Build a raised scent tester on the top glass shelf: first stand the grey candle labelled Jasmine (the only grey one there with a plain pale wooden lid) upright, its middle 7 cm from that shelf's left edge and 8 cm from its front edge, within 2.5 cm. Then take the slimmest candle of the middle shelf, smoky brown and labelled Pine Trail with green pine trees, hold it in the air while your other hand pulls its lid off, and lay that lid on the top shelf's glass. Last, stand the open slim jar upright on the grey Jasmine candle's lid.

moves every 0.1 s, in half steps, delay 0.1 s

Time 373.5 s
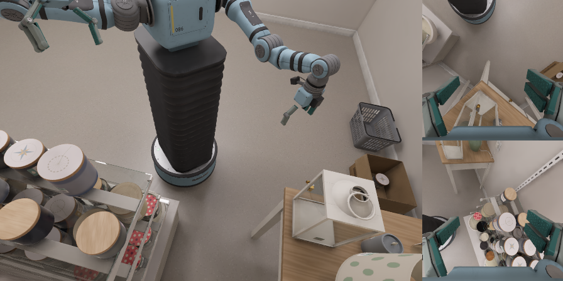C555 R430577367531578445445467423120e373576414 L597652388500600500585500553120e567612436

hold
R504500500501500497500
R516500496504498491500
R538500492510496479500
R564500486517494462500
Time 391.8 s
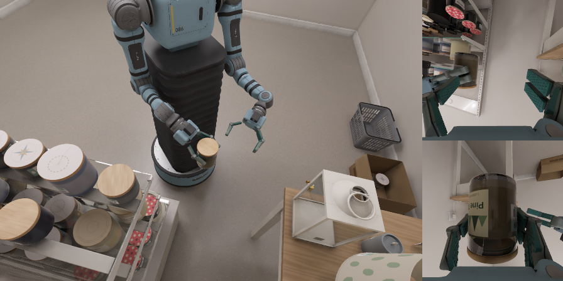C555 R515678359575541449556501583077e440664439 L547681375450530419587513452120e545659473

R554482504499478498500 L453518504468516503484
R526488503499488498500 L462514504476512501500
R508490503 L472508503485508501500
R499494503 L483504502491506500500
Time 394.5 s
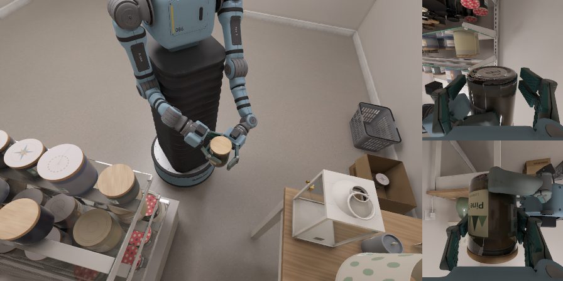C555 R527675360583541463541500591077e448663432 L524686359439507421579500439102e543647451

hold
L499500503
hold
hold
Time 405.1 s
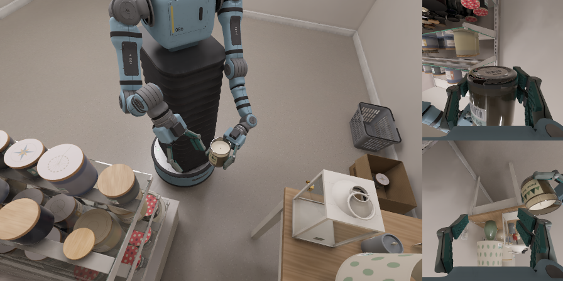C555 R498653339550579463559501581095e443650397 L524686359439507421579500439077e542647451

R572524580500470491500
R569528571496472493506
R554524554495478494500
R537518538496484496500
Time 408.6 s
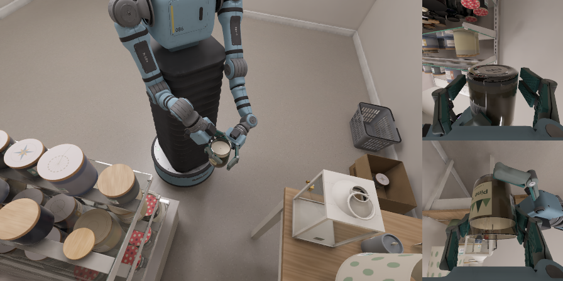C555 R527674360565573479531500595078e462658419 L524686359439507421579500439102e542647451

R488486490 L547498562
R470468472497504499500 L553496574
R450450458497512499500 L549498567
R435434454500524500500 L537498551
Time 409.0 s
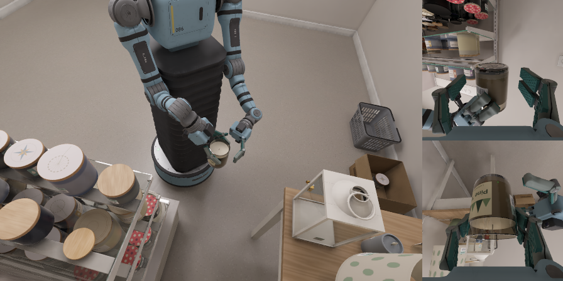C555 R525672358565573478532500595078e459657416 L532686369439508421579500439102e542655464

R427428456501532502500 L520498530
R425428457499534503500
R427430456498534501500
R425428457500536500500 L501498502
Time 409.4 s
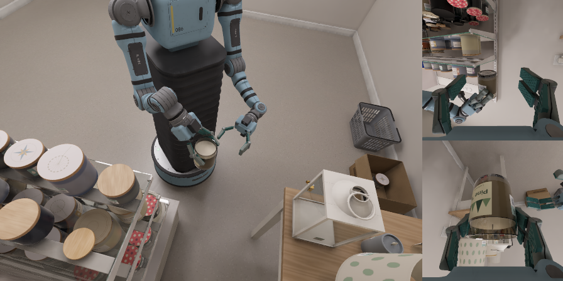C555 R510658349559574466550500586078e451655406 L537686377439508421579500439102e544658470

R425430457500536500500
R422430456497536499500
R419430455497536499500
R419432455497536499500
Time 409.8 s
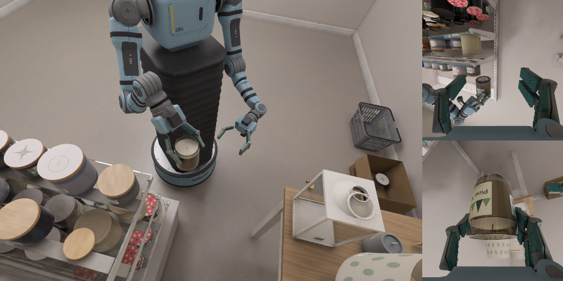C555 R495644340549573453570499571078e441648395 L538686377439507421579500439102e544658470

R418438456497536499500
R413444456498538501500
R410452458499538503500
R405460458499538503500
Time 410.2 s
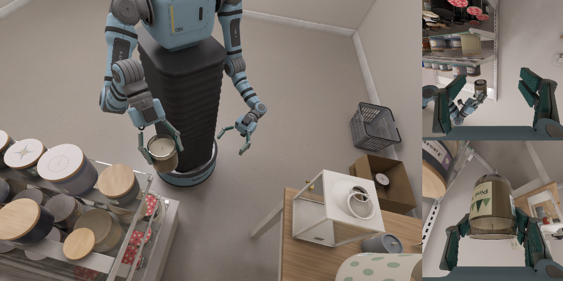C555 R478632330536573442586499552078e429638386 L537686377439507421579500439102e544658470

R403472459499538503500
R400484461499538503500
R407494466498534501500
R421500472498528501500
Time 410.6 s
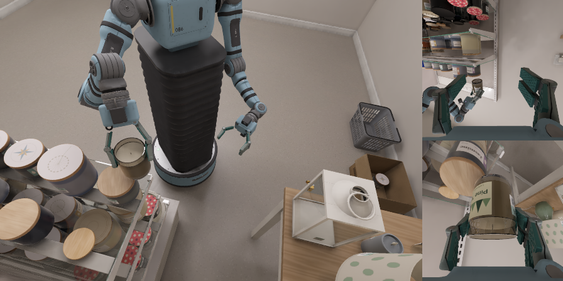C555 R459627321519574435596500528078e417630383 L537686377439507421579500439102e544658470

R444508481498518501500
R469516491498510501500
R488520499
R496524502
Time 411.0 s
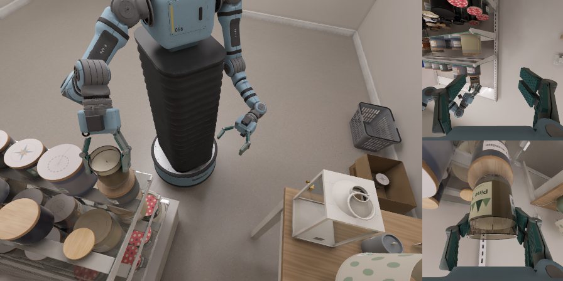C555 R446629316510573432599500514078e407626385 L537686377439508421579500439102e544658470

R499518503
R500508504
hold
hold
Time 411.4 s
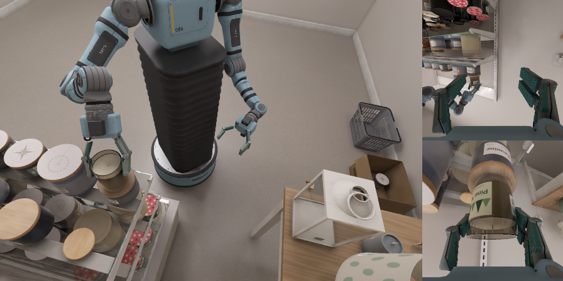C555 R446633316509573432599500514078e405627387 L537686377439508421579500439102e544658470

hold
R501504502501500502530
hold
R500502500500500500500
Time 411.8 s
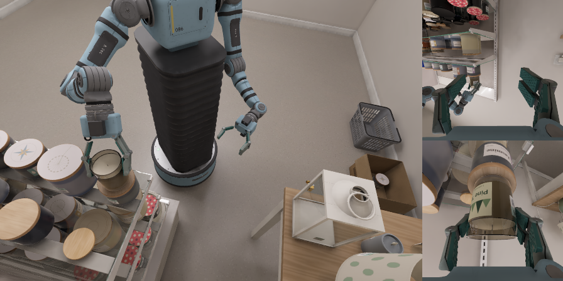C555 R446633316509573432599500513085e405628387 L537686377439507421579500439102e544658470

hold
hold
hold
R498482510
R497452526
